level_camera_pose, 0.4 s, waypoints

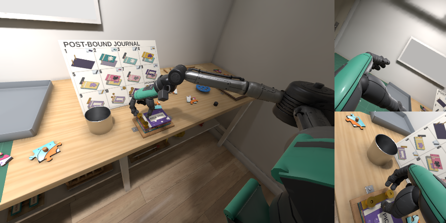R -51 365 399, -3 100 -1, -97 -3 23, 32, tips 15 23 124, 24 70 126, 6 70 125, -10 40 66, -21 40 59. L -470 154 -114, 17 14 98, 89 41 -21, 96, tips 15 12 123, 21 -106 124, 4 -106 125, -13 -107 122, -28 -104 102. Base. Head -37 29. Camera 440, 10 64 76, 99 -15 0
R487591350497600499403497523032t500500500i500500500m500500500r500500500l500500500 L383538222517514598589541479096t500500500i500500500m500500500r500500500l500500500 B500500500 E500500

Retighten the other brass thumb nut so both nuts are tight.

R485594354497600498400497503032t500500501m500501500r500500499
